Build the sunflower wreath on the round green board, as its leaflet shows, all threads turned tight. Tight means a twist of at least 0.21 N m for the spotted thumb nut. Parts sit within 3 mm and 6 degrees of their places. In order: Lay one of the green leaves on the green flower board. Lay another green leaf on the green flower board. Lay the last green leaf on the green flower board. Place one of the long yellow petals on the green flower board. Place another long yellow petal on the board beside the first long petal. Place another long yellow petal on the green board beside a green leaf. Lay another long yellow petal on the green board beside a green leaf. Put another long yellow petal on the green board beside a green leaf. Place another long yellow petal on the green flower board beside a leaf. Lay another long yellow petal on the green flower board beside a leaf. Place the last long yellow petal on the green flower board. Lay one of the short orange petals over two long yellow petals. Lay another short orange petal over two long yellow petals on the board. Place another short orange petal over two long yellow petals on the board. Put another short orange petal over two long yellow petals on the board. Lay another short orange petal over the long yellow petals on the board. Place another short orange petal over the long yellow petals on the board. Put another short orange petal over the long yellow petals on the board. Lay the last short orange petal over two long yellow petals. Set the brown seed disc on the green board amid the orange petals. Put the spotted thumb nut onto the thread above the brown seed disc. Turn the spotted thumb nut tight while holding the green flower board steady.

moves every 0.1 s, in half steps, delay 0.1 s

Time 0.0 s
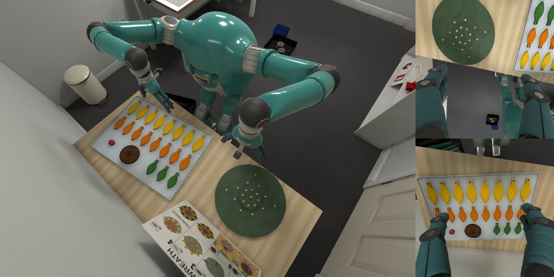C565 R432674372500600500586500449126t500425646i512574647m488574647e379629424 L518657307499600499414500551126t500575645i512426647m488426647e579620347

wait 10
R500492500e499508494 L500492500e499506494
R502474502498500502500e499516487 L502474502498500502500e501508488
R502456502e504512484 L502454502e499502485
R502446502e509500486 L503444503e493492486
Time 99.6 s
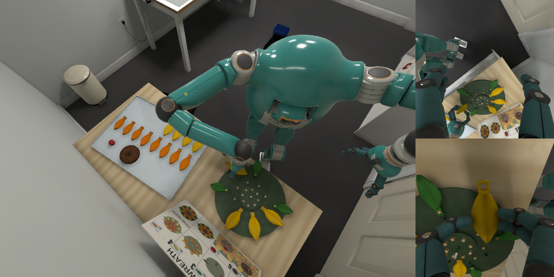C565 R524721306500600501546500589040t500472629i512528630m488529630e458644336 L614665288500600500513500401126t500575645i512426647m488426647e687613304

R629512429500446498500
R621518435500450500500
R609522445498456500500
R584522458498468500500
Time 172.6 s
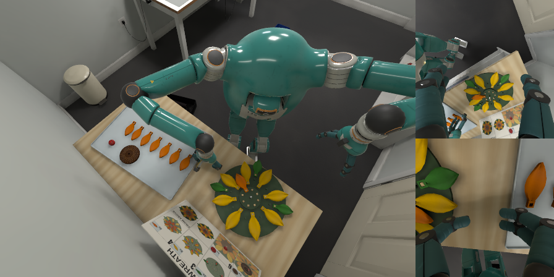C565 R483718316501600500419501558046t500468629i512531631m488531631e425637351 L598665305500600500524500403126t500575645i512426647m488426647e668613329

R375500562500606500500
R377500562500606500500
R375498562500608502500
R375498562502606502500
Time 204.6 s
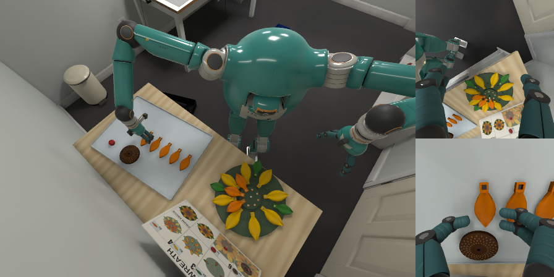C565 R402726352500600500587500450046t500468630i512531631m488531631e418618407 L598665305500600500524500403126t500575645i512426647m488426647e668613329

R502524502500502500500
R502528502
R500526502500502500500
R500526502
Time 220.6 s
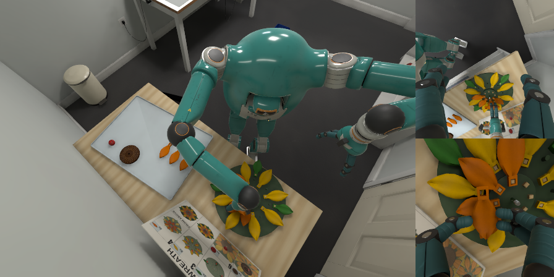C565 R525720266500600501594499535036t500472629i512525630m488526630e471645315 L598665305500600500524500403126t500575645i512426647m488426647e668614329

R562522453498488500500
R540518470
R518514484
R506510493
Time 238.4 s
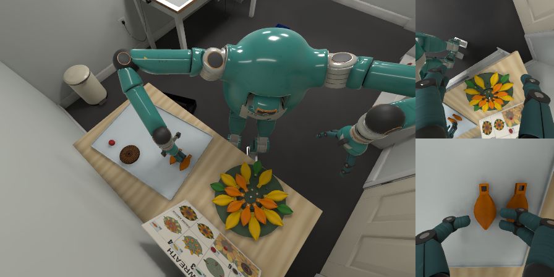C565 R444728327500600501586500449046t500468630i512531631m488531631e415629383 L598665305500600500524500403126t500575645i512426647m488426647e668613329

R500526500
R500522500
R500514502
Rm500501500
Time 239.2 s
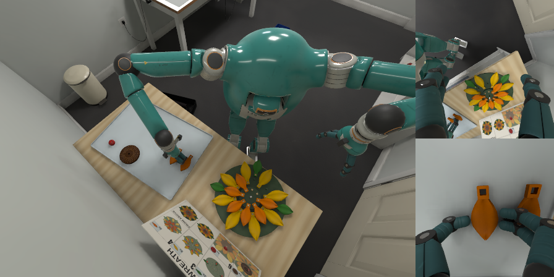C565 R444734327500600500586500449046t500468630i512531630m488531630e415631381 L598665305500600500524500403126t500575645i512426647m488426647e668613329

Rt500506499i500496500m500496500
Ri500495500
Rt500506500m500495500
Rt500499500i500495500m500500501
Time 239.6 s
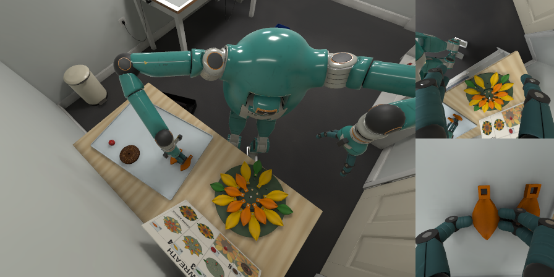C565 R444734327500600499586500449039t500472629i512528630m488529630e415631381 L598665305500600500524500403126t500575645i512426647m488426647e668613329

Rt500499500i500499500m500499500
Rt500502499i500498499m500497499
hold
Rt500503499m500497499
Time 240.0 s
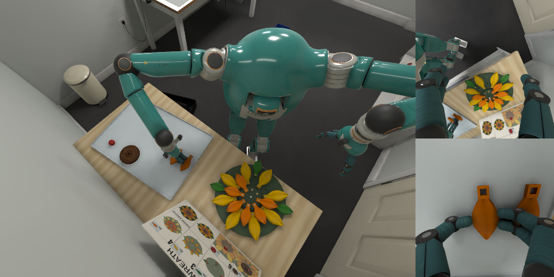C565 R444734327500600500586500449039t500472629i512527630m488528630e415631381 L598665305500600500524500403126t500575645i512426647m488426647e668613329

hold
hold
R498490502
R500476500i500498500
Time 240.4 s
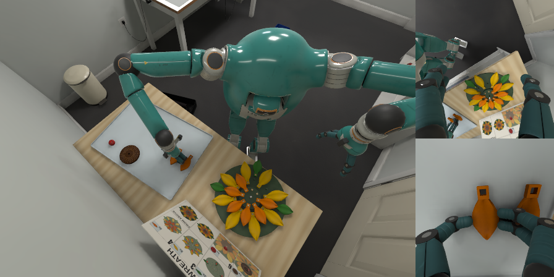C565 R444734327500600500586500449038t500472629i512527630m488528630e415631381 L598665305500600500524500403126t500575645i512426647m488426647e668613329

R511458496t500502500i500498500
R527448492500496500500m500498500
R553446481500474500500m500497500e506486483
R582452472502448500500t500503499i500498499
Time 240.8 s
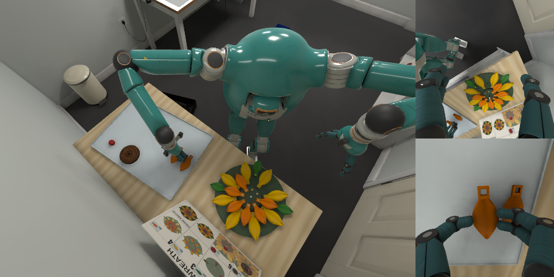C565 R448725326500600500588500452036t500473629i512526630m488527630e415628383 L598665305500600500524500403126t500575645i512426647m488426647e668613329

R607470463502426500500
R622488460502414498500
R625496457500410498500e536522387
R627498455500408500500e550520380
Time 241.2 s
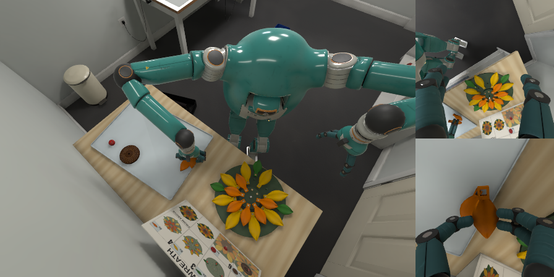C565 R471719319500600501600500506036t500473629i512526630m488527631e418630367 L598665305500600500524500403126t500575645i512426647m488426647e668614329

R627500457500408500500e564520381
R627502457500408498500e575522388
R625500457500408498500e583518398
R627500457500408498500e596518403
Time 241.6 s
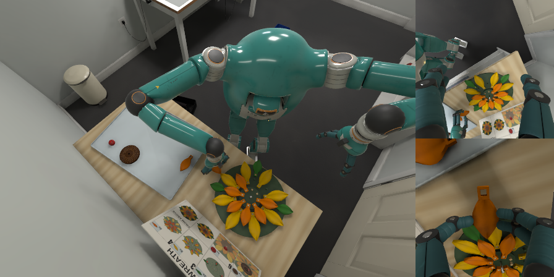C565 R498719309500600500573500568036t500473629i512526630m488527631e432635342 L598665305500600500524500403126t500575645i512426647m488426647e668613329

R626500459498410500500e602516415
R629502458498408500500e610516425
R627508457498408498500e613520436
R624516459500410498500e615524446
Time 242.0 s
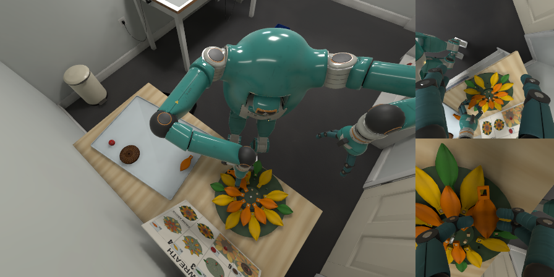C565 R526719300500600500514500599036t500473629i512526630m488527631e453638323 L598665305500600500524500403126t500575645i512426647m488426647e668613329

R608524465500418500500e605526461
R595520469498430500500
R569520477498458500500
R544518486498482498500
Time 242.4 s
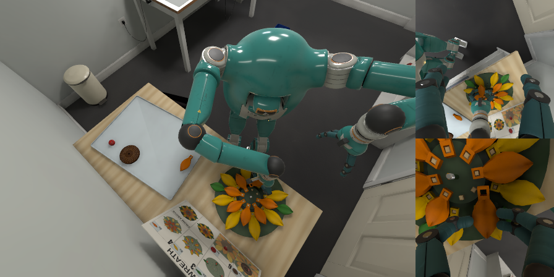C565 R546723294499600500464500593036t500473629i512526630m488527631e477643314 L598665304500600500524500403126t500575645i512426647m488426647e668613329

R520514492
R507510497
hold
hold
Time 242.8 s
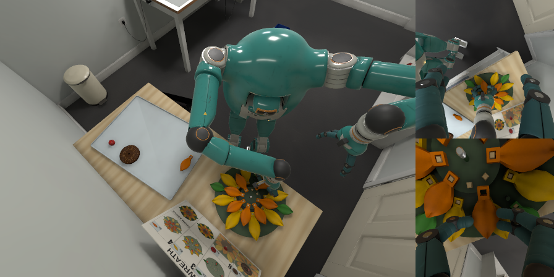C565 R552726292500600500456500590036t500473629i512526630m488527631e483646312 L598665305500600500524500403126t500575645i512426647m488426647e668613329

hold
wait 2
R500500484503500497500
R500502471504498493500
R500502471504498491500
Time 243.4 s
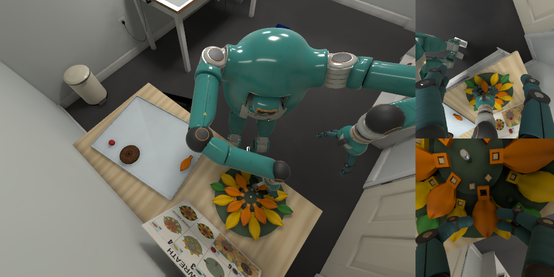C565 R552726290502600501456500590036t500473629i512526630m488527631e483647313 L598665305500600500524500403126t500575645i512426647m488426647e668613329

R501504480504498493500
R501506488
R503510497
R500510500
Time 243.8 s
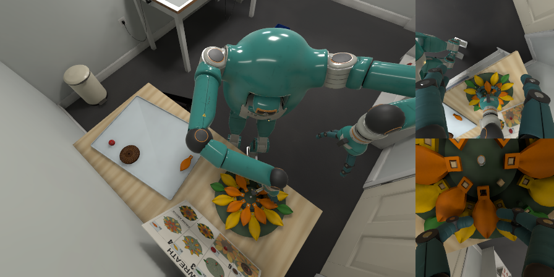C565 R553727286506600503455500589036t500473629i512526630m488527631e482649313 L598665305500600500524500403126t500575645i512426647m488426647e668614329

R498508502
R498504500
R498504498
R500506498
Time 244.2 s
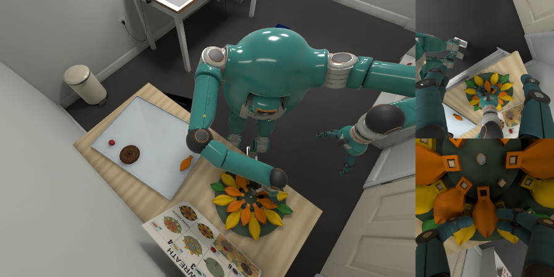C565 R552728286506600503455500589036t500473629i512526630m488527631e482650313 L598665305500600500524500403126t500575645i512426647m488426647e668613329

R500506500
hold
hold
hold
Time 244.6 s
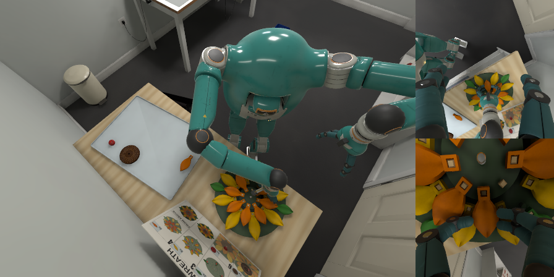C565 R552729286506600503455500589036t500473629i512526630m488527631e482650313 L598665305500600500524500403126t500575645i512426647m488426647e668613329

R500496500i500498501
R500492500
R500490500
R500488500
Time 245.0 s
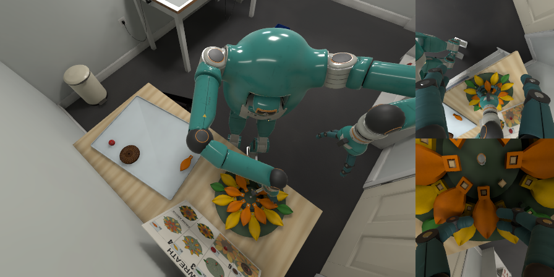C565 R552728286506600503455500589036t500473629i512526631m488527631e482650313 L598665305500600500524500403126t500575645i512426647m488426647e668613329

R500488500
R500488500
R501494504500500502500
R499498512499500504500
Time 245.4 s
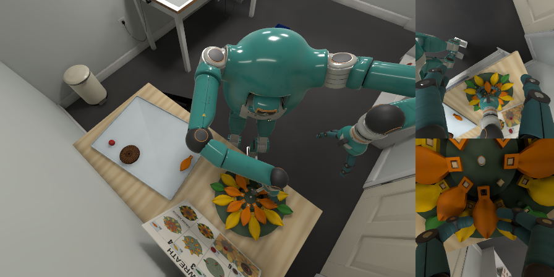C565 R552726286506600503455500589036t500473629i512526631m488527631e482649313 L598665305500600500524500403126t500575645i512426647m488426647e668613329

R499502524497500505500
R497502530497500505500
R499502522
hold
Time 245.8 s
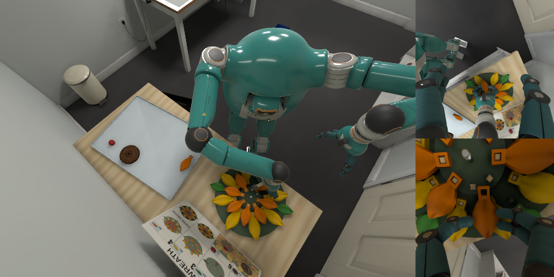C565 R552726291502600501455500589036t500473629i512526631m488527631e482647313 L598665305500600500524500403126t500575645i512426647m488426647e668613329

hold
hold
hold
R501500488
R502502474500500498500
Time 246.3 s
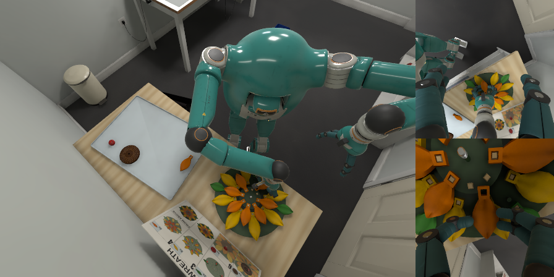C565 R552726291502600501455500589036t500473629i512526631m488527631e482647313 L598665305500600500524500403126t500575645i512426647m488426647e668613329

R502502472
R503502480500500498500
R502506490
R502510498
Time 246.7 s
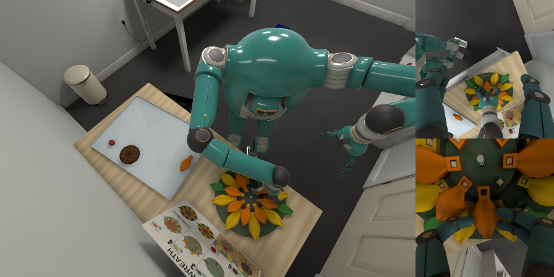C565 R553727286504600501455500589036t500473629i512526631m488527631e483648313 L598665305500600500524500403126t500575645i512426647m488426647e668613329

R500510502
R498506502
R498506498
R501506496
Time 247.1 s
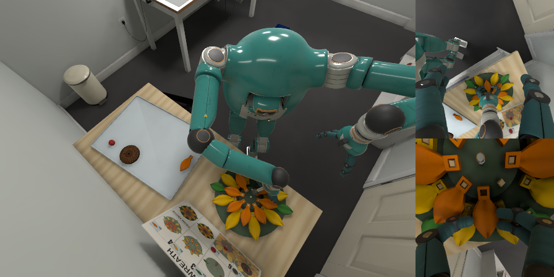C565 R552728286504600501455500589036t500473629i512526631m488527631e483649313 L598665305500600500524500403126t500575645i512426647m488426647e668613329

hold
R500502500
R500502502
hold
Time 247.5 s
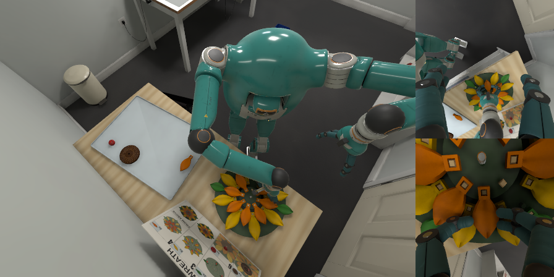C565 R553729286504600501455501589036t500473629i512526631m488527631e484650313 L598665305500600500524500403126t500575645i512426647m488426647e668613329

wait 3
Rt500502499i500499499m500498499
Rt500500499i500499500m500499500
Rt500498500i500502500m500502500
R500498500t500497500i500503500m500503500
Rm500503500
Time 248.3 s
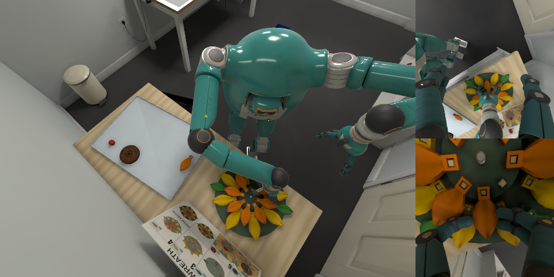C565 R553729286504600501455500589037t500473629i512526631m488527631e484650313 L598665305500600500524500403126t500575645i512426647m488426647e668613329

Ri500503500
Ri500501500
hold
Rt500499501
Rm500500499
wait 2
R502488500499500504500t500499500i500502500m500501500
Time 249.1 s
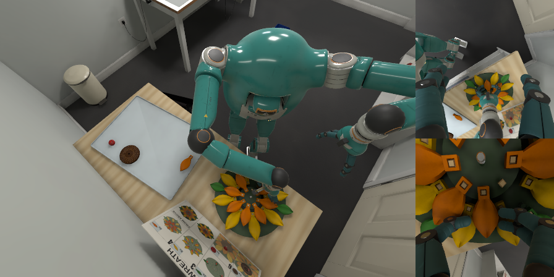C565 R553729286504600501455501589043t500469630i512529631m488530630e483650313 L598665305500600500524500403126t500575645i512426647m488426647e668613329

R500474502496500507500
R488460506497502505500
R469456511500510502500
R438462521500540500500
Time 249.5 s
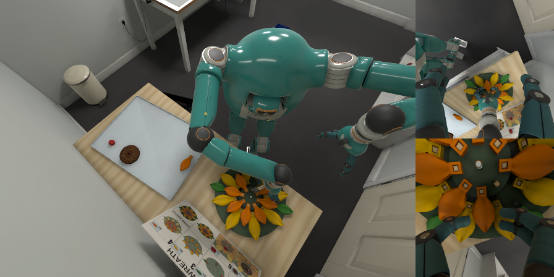C565 R551723287500600499456501590045t500469630i512531631m488530630e483646312 L598665305500600500524500403126t500575645i512426647m488426647e668613329

R409472530502574500500e411466523
R389486536502594500500
R382494539500602500500
R380502542502606500500
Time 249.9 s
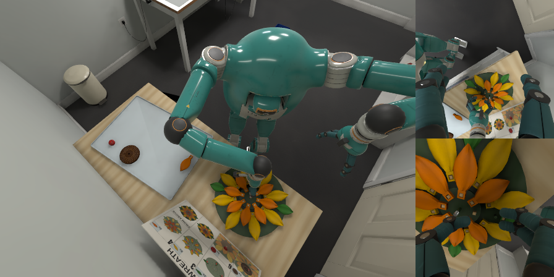C565 R531718293500600499510501600045t500469630i512531631m488530630e466639317 L598665305500600500524500403126t500575645i512426647m488426647e668613329

R378500542502608500500
R378500542502606500500
R380500542500606500500e406480581
R380500542500608502500e414478587
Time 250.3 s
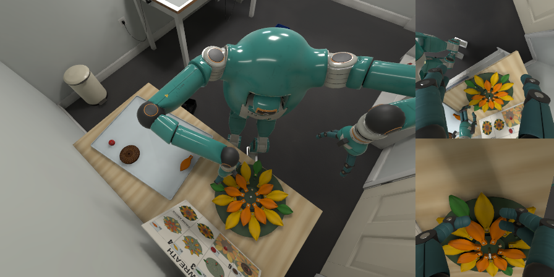C565 R505718302500600500577500564045t500469630i512531631m488530630e442637331 L598665305500600500524500403126t500575645i512426647m488426647e668613329

R380502542502606502500e426482592
R380510542502606500500e432486599
R380520542500604500500e442488602
R393522537500594500500
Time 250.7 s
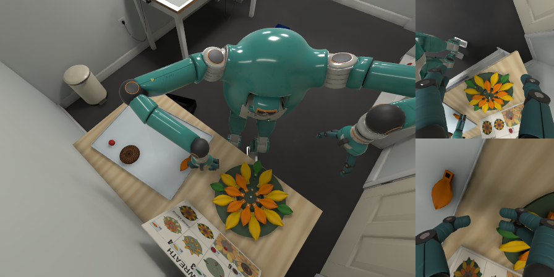C565 R479720311500600500599500490045t500469630i512531631m488530630e425633351 L598665305500600500524500403126t500575645i512426647m488426647e668613329

R407522532500580500500
R431522523502550500500
R456518514502522502500
R478514507500508502500
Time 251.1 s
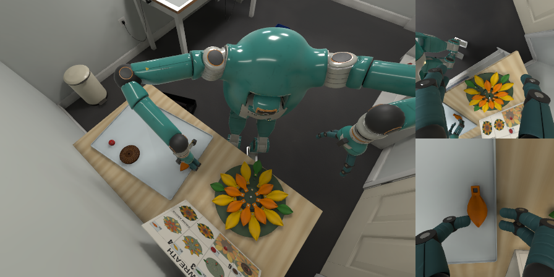C565 R461724317500600500583500444045t500469630i512531631m488530630e418632368 L598665305500600500524500403126t500575645i512426647m488426647e668613329

R493510503
hold
hold
hold
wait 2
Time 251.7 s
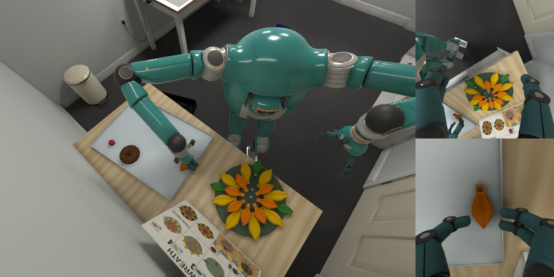C565 R459726318500600500582500442045t500469630i512531631m488530630e417632369 L598665305500600500524500403126t500575645i512426647m488426647e668613329

R496512501500498500500
R491524502500496500500
R491532502
R496528501
R497518503
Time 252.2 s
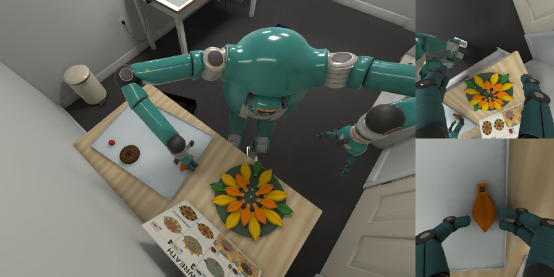C565 R458730318500600500583500444045t500469630i512531631m488530630e417634368 L598665305500600500524500403126t500575645i512426647m488426647e668613329

R493508505
R488502508
R483500511
R488500509
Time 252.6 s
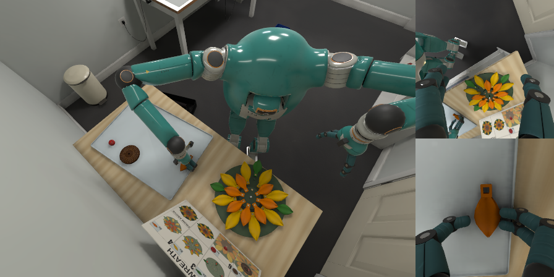C565 R457733319500600500583500444045t500469630i512531631m488530630e417634369 L598665305500600500524500403126t500575645i512426647m488426647e668613329

R492500506
R502500498500504500500
R508498494500510500500
R508498494
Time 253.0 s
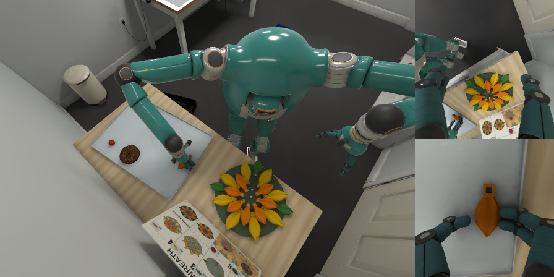C565 R455733320500600500582500443045t500469630i512531631m488530630e417634371 L598665305500600500524500403126t500575645i512426647m488426647e668613329

R503498497500504500500
R500500500
hold
hold
